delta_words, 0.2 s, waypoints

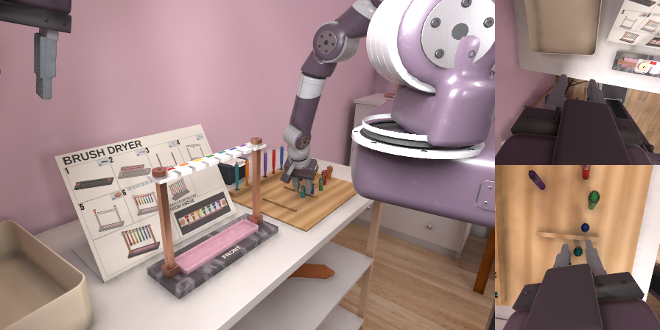R 185 445 975, 19 91 38, 89 0 -45, 31. L -277 39 390, -26 96 4, 68 16 71, 42. Base. Camera 486, 0 35 94, 100 1 0

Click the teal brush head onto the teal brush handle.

R right 0 tipaway 0 close 26 L right 0 B500500500
